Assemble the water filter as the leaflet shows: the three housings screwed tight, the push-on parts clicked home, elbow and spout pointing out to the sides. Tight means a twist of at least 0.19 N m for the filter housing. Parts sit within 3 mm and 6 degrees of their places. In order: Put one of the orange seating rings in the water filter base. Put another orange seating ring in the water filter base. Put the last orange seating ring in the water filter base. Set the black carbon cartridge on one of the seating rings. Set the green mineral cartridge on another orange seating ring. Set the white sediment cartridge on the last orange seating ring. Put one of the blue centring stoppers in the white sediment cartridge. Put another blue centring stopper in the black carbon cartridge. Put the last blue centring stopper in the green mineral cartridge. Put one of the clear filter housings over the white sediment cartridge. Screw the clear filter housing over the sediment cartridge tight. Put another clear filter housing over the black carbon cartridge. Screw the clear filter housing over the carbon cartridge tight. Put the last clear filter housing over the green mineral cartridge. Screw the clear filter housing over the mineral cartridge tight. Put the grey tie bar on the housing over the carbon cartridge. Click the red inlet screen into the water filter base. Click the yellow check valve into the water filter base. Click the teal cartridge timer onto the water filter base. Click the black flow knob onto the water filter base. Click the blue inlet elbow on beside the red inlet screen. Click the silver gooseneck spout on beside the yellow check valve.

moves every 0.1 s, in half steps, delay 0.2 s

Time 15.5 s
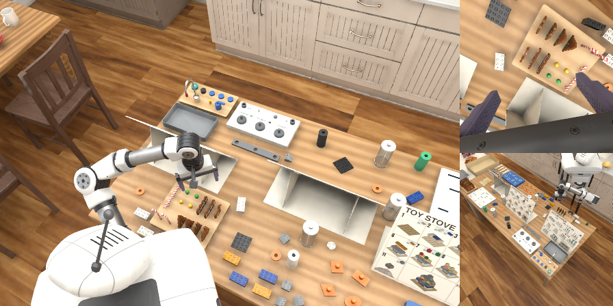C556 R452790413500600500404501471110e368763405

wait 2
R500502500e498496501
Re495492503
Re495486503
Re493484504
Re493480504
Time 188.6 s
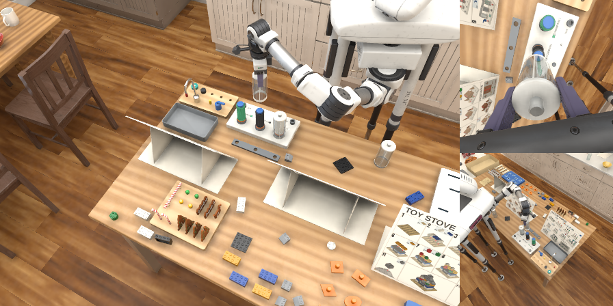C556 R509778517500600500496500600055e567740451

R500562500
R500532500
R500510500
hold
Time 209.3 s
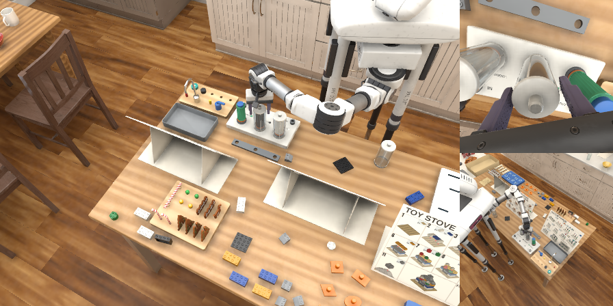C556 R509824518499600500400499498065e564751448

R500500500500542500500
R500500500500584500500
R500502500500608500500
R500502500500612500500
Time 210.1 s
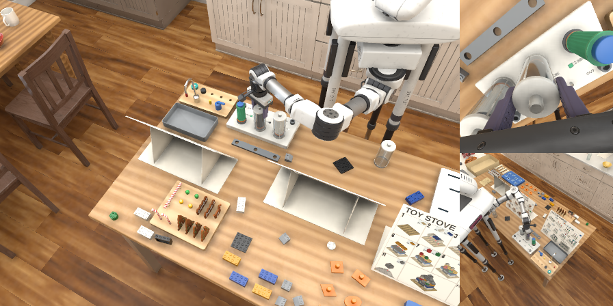C556 R509824518499600500451499587055e563758445

R501502498499612498500e495528496
R501502498499612498500
R500502500499612498500
R500504500498612499500
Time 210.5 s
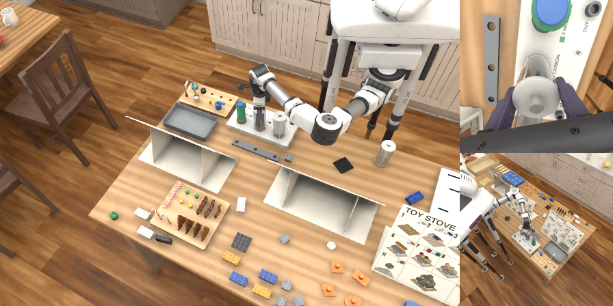C556 R509824518499600501529500596055e562763444

R500504500498612499500
R500504500498612499500
R500504500498612499500
R500504500498612499500
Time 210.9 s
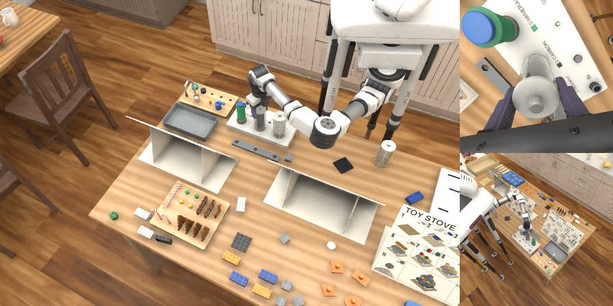C556 R509824518500600501589500546055e562767444

R500504500498614499500
R500504500498614499500
R500504500498612499500
R500504500498612499500
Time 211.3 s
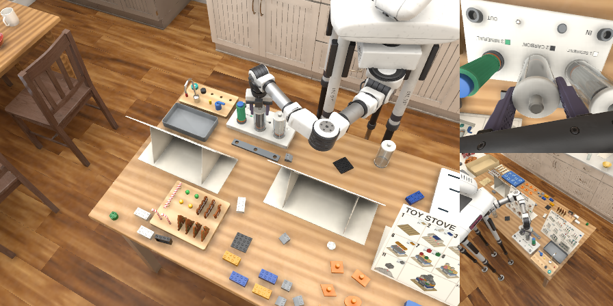C556 R509824518500600500595500468055e561770444

R500506500498612499500
R500506500498608499500
R500506500498586499500
R500506500498562499500
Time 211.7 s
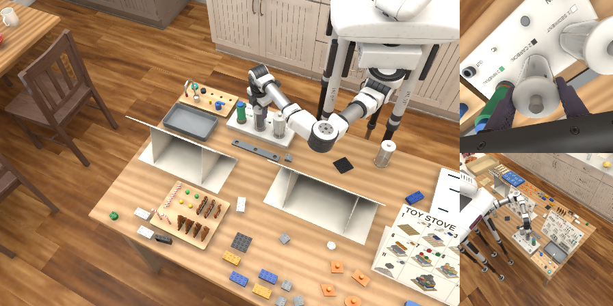C556 R509824518500600500552500415055e561772444

R500506500498550499500
R500506500498546499500e498510501
R500506500498546501500
R500506500498544501500
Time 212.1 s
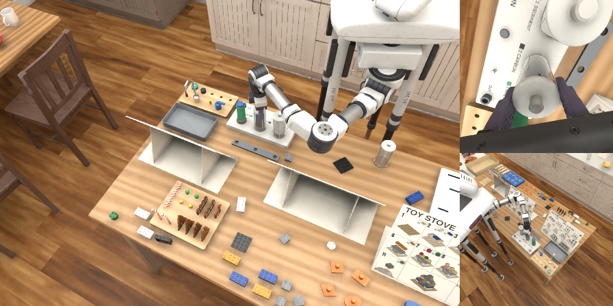C556 R509824518500600500505500400055e560774444

R500506500498528501500
hold
hold
R500506500498514501500
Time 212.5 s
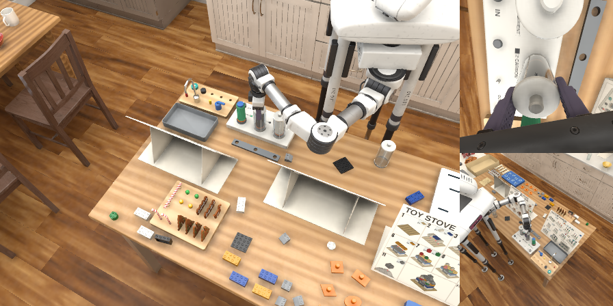C556 R509824518500600500486500401055e560774444

R500506500498528501500
R500506500498534501500
R500506500498530501500
R500506500498520501500
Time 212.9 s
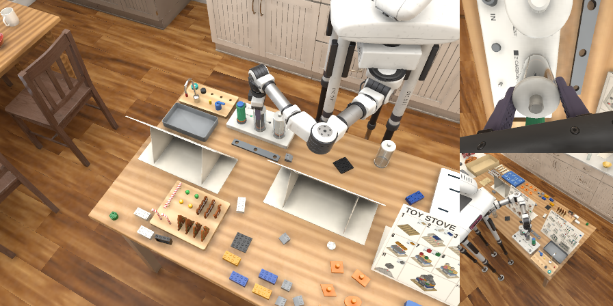C556 R509824518500600500471500404055e560775444

hold
hold
R500506500498508499516
hold
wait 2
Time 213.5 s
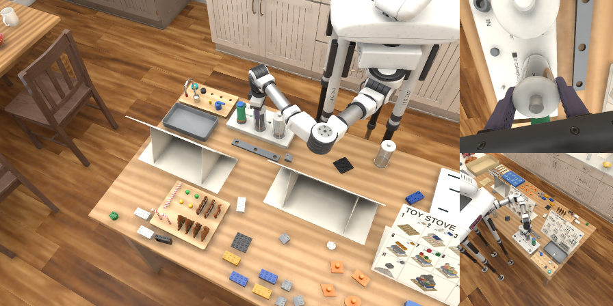C556 R509824518500600500466500406055e560775444

hold
hold
hold
hold
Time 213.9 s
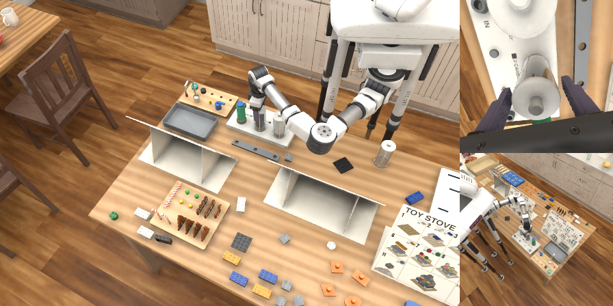C556 R509825518500600500463500407071e560775444

R500478500
R500458500
R500440500
R503436497500498500503
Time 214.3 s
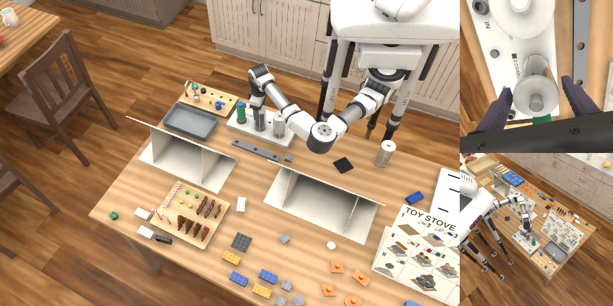C556 R509821518500600499463499407071e560773445

R516434482500482500500
R533440462500464500500e544438472
R550448438500450500500e571436453
R563458425500442500500
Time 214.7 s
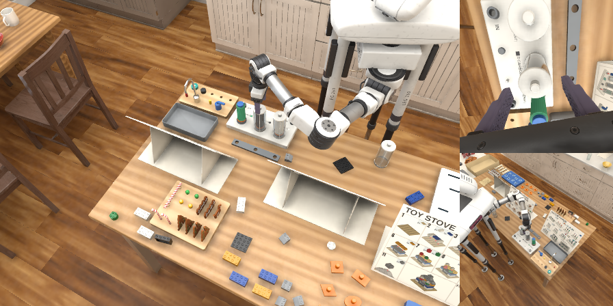C556 R511809516499600499471499404071e561767444

R569466418500440500500
R569470417500440500500
R571472417501440498500
R572474415501440498500
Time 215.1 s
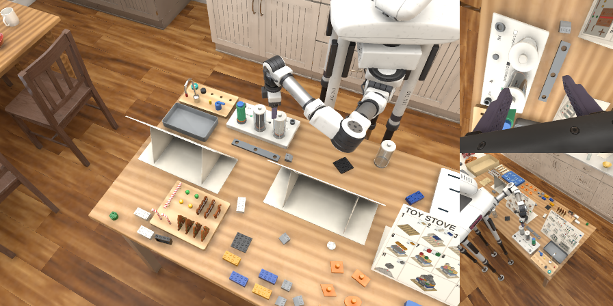C556 R524801500499600499511499401074e578757433

R572474415501438498500
R572476415501438498500
R572478415499440498500
R570480415499440498500
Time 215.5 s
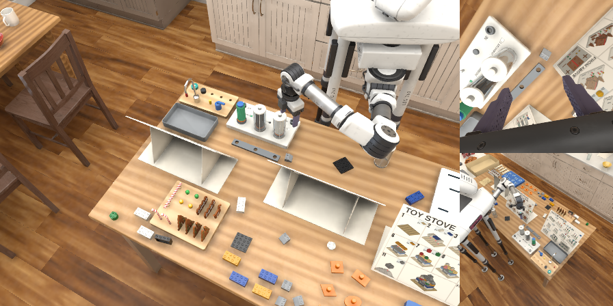C556 R539795483500600500552500415074e601754424

R570480415500440500500
R572480415500440500500
R572480413500440500500
R572482415501440498500
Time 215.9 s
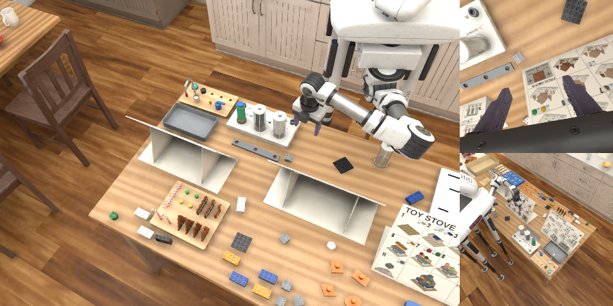C556 R555790463500600500586500449074e632752421

R570482415501440498500
R570482415499440498500
R572482415498440499500
R572484415498440499500e586490541
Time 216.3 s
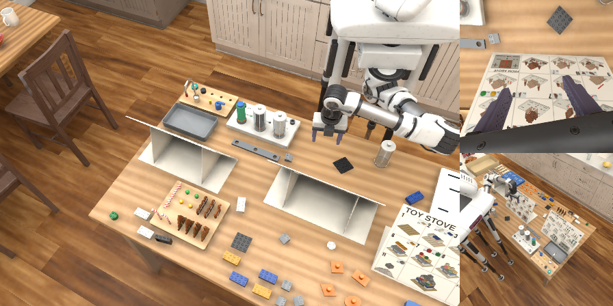C556 R570787445501600500600499490074e654753426

R572486415500440500500e583464557
R570484413500440500500e572460559
R570484413498440499500
R570486415498440499500
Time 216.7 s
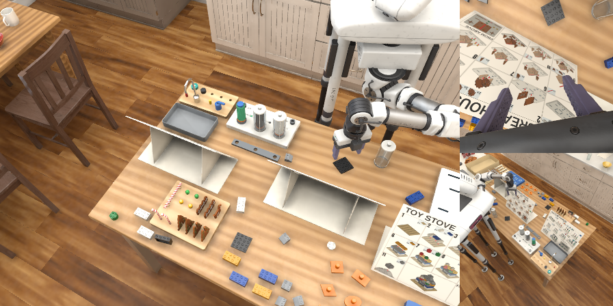C556 R583784430500600501596499528074e668750433

R572486415501440498500
R572486413500440500500
R572488413498440499500
R572488415498440499500
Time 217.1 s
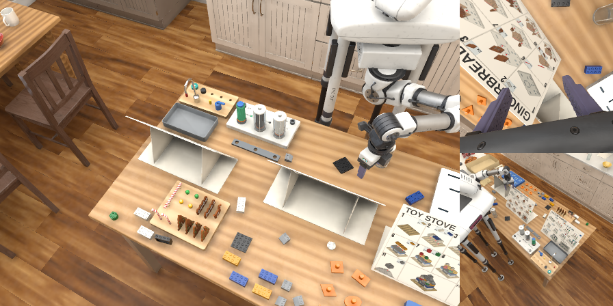C556 R598781412500600501575499566074e678747442

R570488415499440498500
R570490413500440500500
R570490413498440499500
R572492413498440499500e495502494
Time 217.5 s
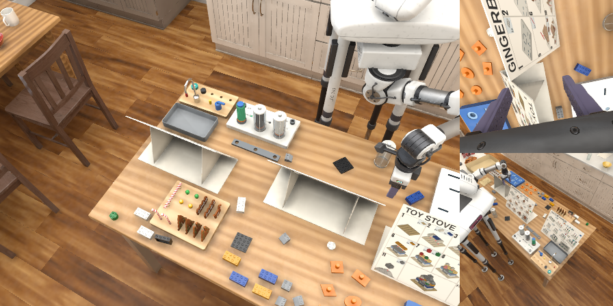C556 R615778392500600501536499593074e682744446

R569492417498442499500
R564496419498444499500
R551496434498454499500
R537498453498468499500
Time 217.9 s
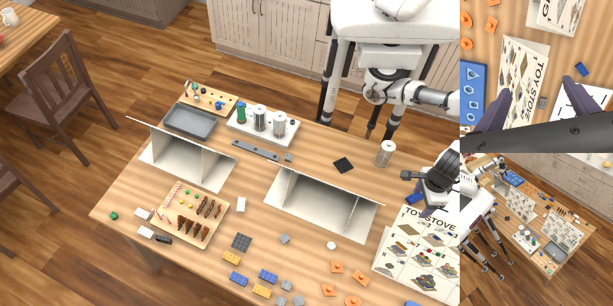C556 R628777377499600501499499600074e681745445

R518500474498484499500
hold
hold
R500500500500500500500
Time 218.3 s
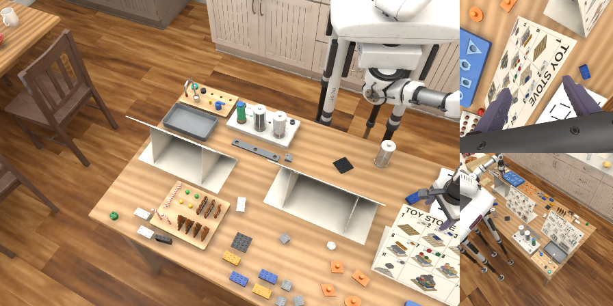C556 R635776369499600501479499598074e678744443

hold
hold
B499499500
B496497502
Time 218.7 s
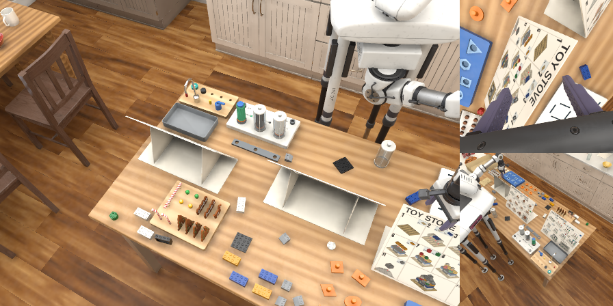C556 R635776368499600501478499598074e678744443

B490492506
B482486511
B474480515
B467475518
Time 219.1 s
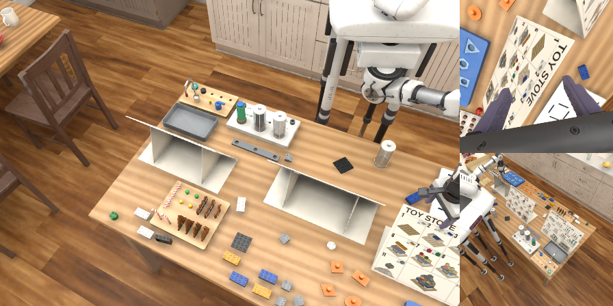C556 R636777371499600501478499597074e678744445

B461470522
B456465526
B451462528
R498498501 B447459530
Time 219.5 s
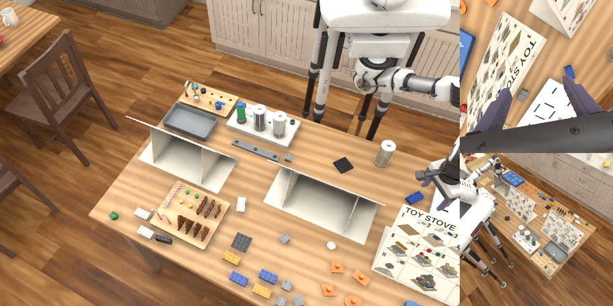C556 R638777387499600501472499596074e676744461

B445457532
B444455533
B443454533
B443455533
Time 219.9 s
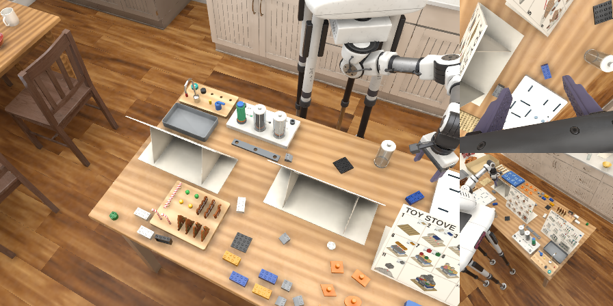C556 R639776416499600500463499593074e669744496

B445456532
B447458531
B451461529
B455465526
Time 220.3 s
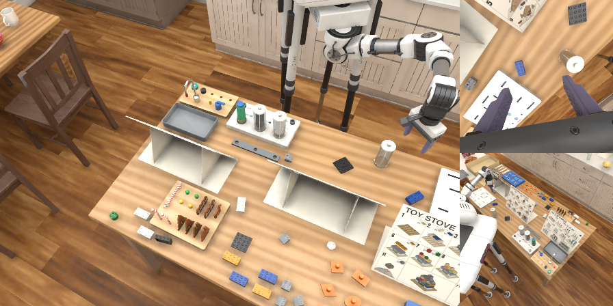C556 R637776442499600500454499589074e660744525

B460469522
B466474519
B473479516
B481485512
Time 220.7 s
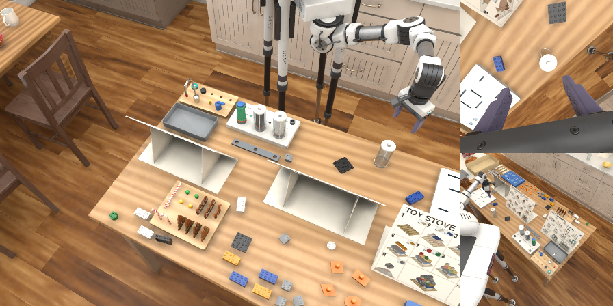C556 R635776459499600500449499586074e653744541

B488491507
hold
hold
hold
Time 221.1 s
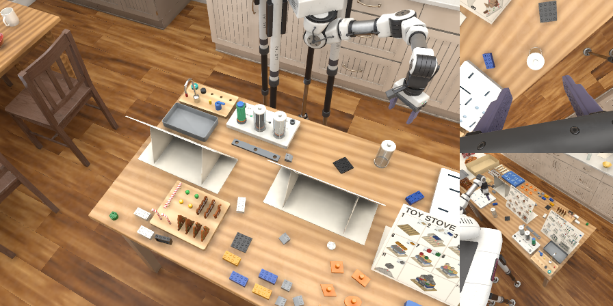C556 R633776467499600500446499584074e648744552

hold
hold
hold
hold
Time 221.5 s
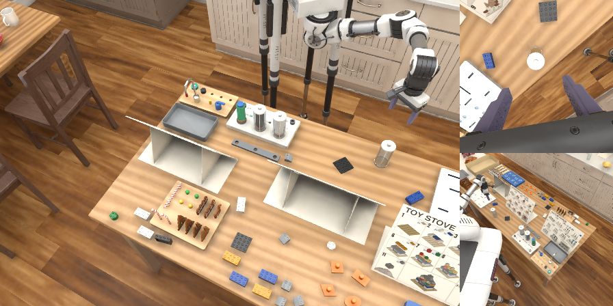C556 R634776467499600500446499584074e649744552

R502518501
R504538501
R508564500
R510582501
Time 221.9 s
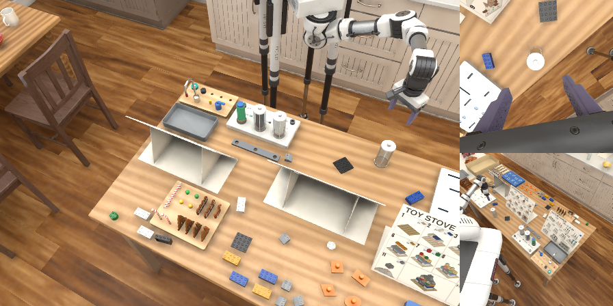C556 R634780467499600500446499584074e650746552

R510594503
R510598503
R510596503
R508590502
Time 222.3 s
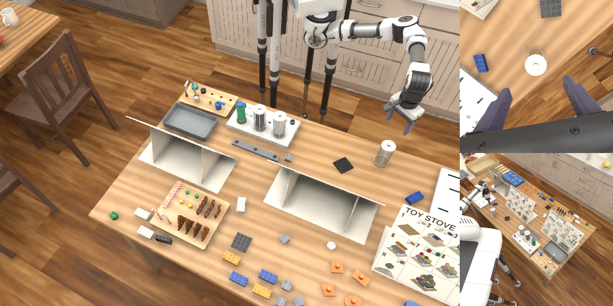C556 R636796468499600500446499584074e653752554

R504572501
R502552501
R500526500
R500510500
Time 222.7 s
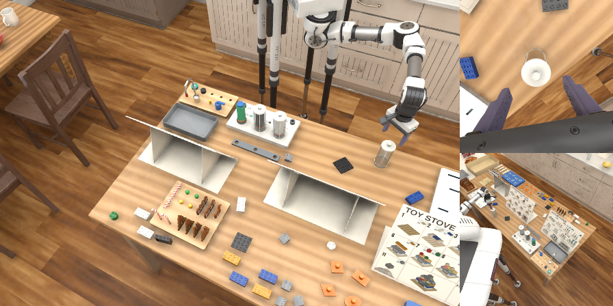C556 R637813468499600500446499584074e657761555

hold
R500500500
R500502500
R500516500
R498534499
R498548499
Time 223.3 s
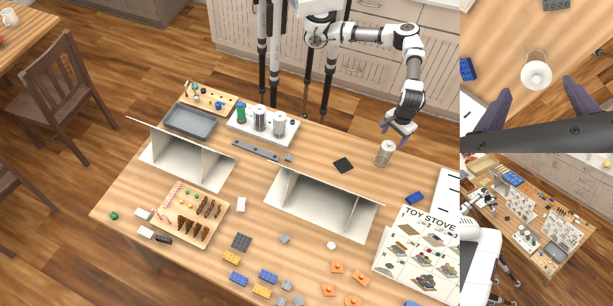C556 R637815468499600500446499584074e657763555

R500554500
R502554501
R500550500
R500542500
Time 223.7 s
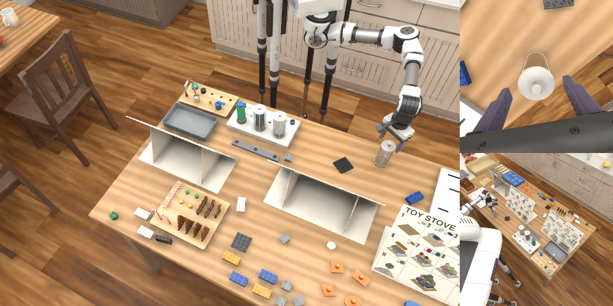C556 R637824468499600500446499584074e658767555

R500528500499500498500
R500514500
hold
hold
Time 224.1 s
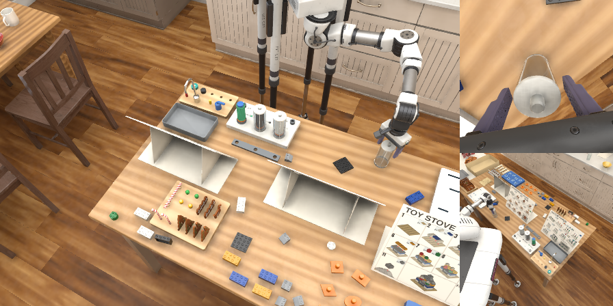C556 R637833468500600500447500584074e659771555

R500500500
R500500500500500500460
R500500500500500500460
R500500500500500500460
R500500500500500500460
R500500500500500500460
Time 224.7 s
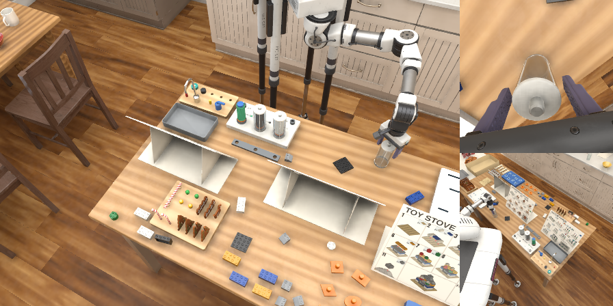C556 R637833468500600500446500584060e659771555

R500500500500500500490
R500500500500500500490
R500500500500500500490
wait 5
R500478500500498500500
R498454501500494500500
R488424505500486500500
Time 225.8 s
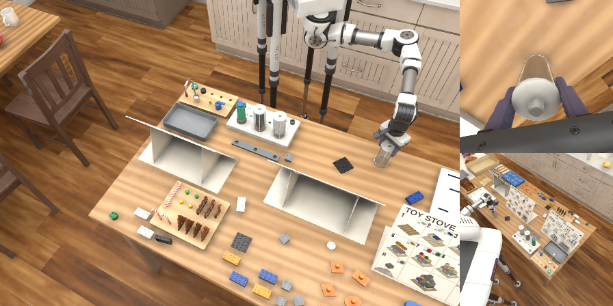C556 R637833468500600500446500584055e659770555

R476406511500478500500
R459402517500474500500
R443408522500472500500
R429418528502472501500
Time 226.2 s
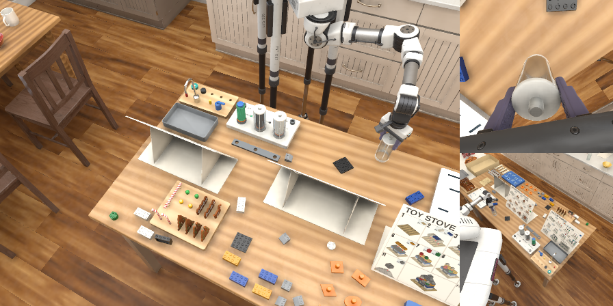C556 R634820469500600500439500579055e658763556

R421428534502472501500
R414438536500472500500
R409444539499472502500
R404452540501472502500e483466495
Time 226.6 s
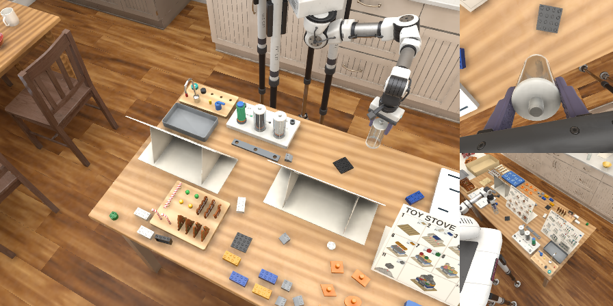C556 R618801475500600500422500563055e654750557

R402458539502472501500e485486481
R400464541500472500500e482488476
R400468541500472500500e477478478
R399470542500472500500e474488467
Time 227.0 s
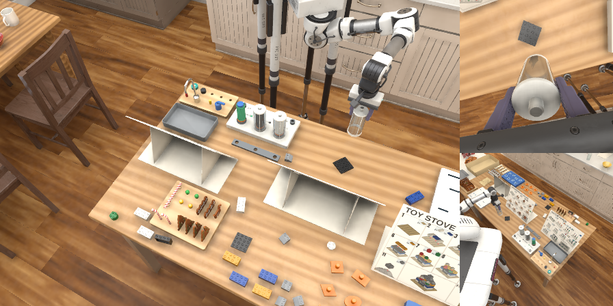C556 R599791483500600500411500546055e651745555

R397474544502472501500e472492462
R397478544502472501500e470500453
R397480542500472500500e463492451
R397482544500472500500e458498445
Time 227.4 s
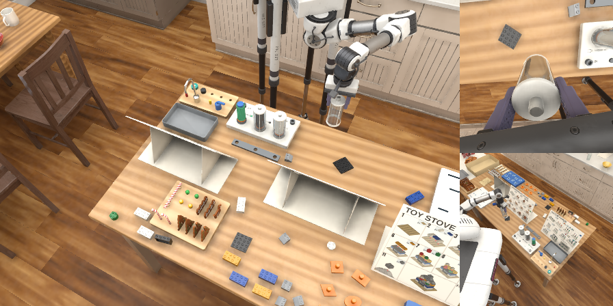C556 R580785491500600500405500530055e647743550

R397486544500472500500e449492447
R395490543499472502500e445498441
R395490543499472502500e437490445
R395492543500472500500e430496441
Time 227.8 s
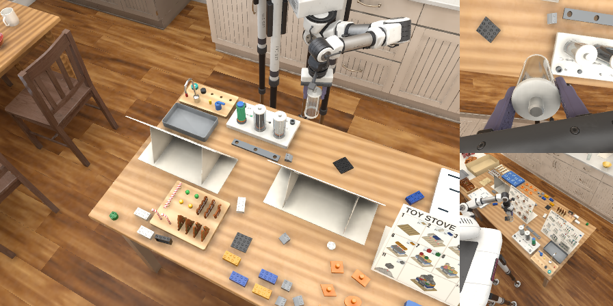C556 R559782500500600500401501510055e638741539

R397496544500470500500e421504438
R395498543500470500500e417502443
R395502541499472502500e411500448
R395504543499472502500e405498454
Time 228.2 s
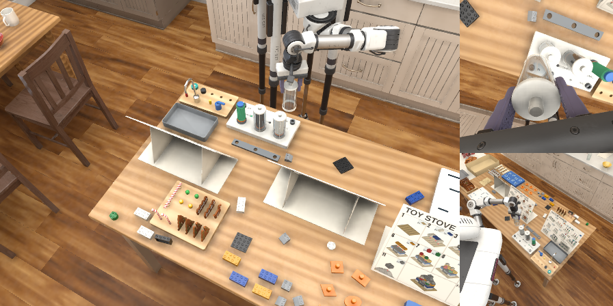C556 R534780510500600500401500487055e618740524

R397506544499472502500e402506458
R397512544500472500500e396506464
R397516542502472501500e395512468
R402524541500472500500e397518473
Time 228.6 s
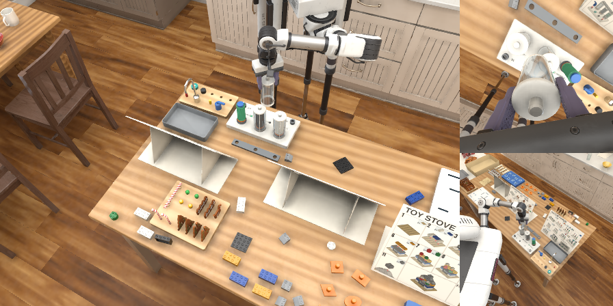C556 R513781519500600499405500467055e598741515

R411534538499474502500e411514483
R440542526499480502500e442510491
R469542512499488502500
R491528503
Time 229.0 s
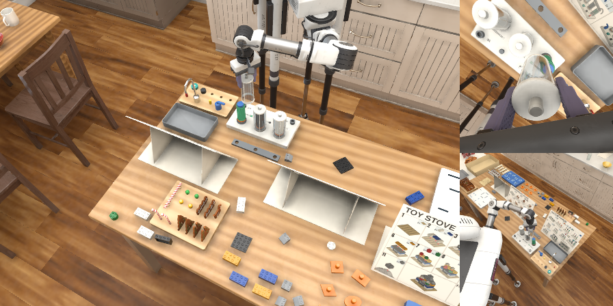C556 R495786526500600500412500452055e582743511

R498510501500498500500
hold
hold
hold
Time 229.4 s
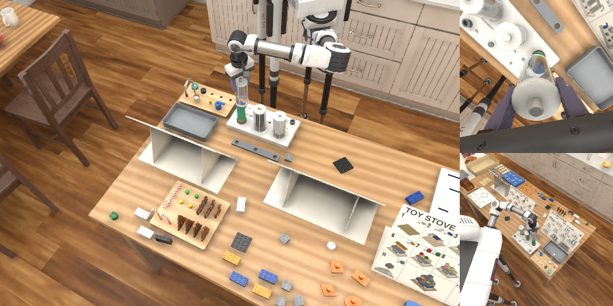C556 R491792528500600500415500447055e578744511

hold
R501500498
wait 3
R493502502
R489508503502500501500
R486518504
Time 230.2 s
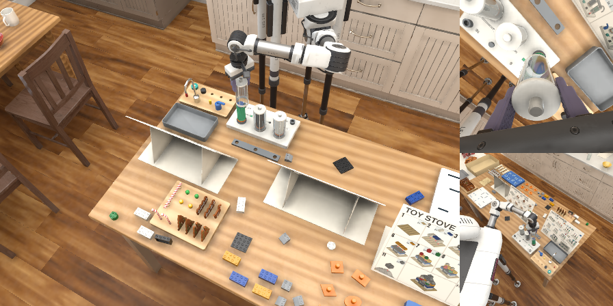C556 R491792528500600500415500447055e578744511

R491528503
R495540503
R500550500
R500554500
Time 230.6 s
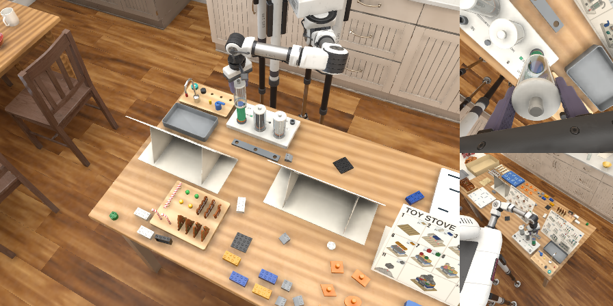C556 R488797529500600501415500447055e576747510

R501554498
R500552500
R500552500
R500548500e499528491
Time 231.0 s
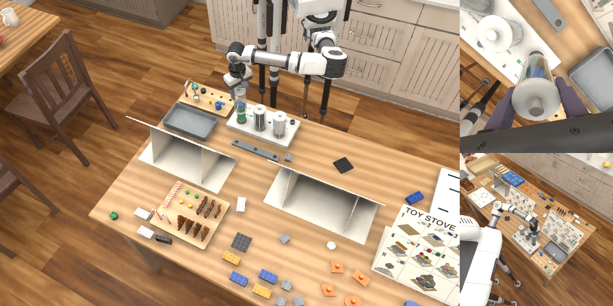C556 R488807529500600501415500447055e576750508

R500540500
R500532500
R500520500
R500510500
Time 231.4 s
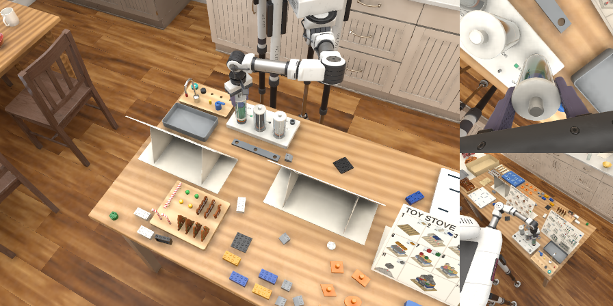C556 R488817529500600501415500447055e576756507

hold
hold
hold
R501508502
